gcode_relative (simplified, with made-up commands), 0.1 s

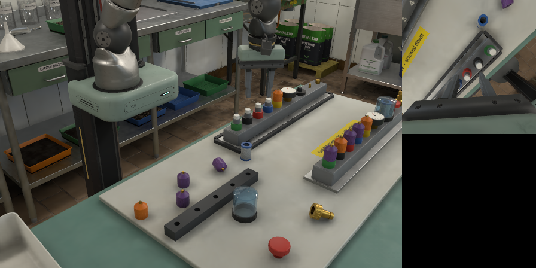R 533 94 137, 0 0 -100, -69 -72 0, 43. Camera 1079 -722 542, -59 65 -48, 74 68 0

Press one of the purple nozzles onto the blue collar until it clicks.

G91 G1 X1.6 Y-22.5 Z-3.7
